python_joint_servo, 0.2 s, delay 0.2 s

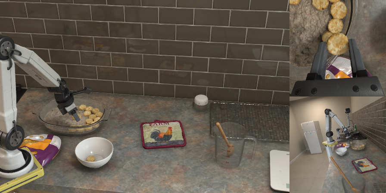R joints -24 4 141 -14 16 -138, 422 122 1032, 34 7 -94, -7 -99 -10, 32. Camera -150 -1204 2045, 48 69 -55, 81 -59 -2
arm.servo_j([-0.411, 0.069, 2.462, -0.252, 0.274, -2.415])
arm.gripper.move(0.032)

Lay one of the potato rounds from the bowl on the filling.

arm.servo_j([-0.644, 0.204, 2.294, -0.268, 0.326, -2.487])
arm.gripper.move(0.029)
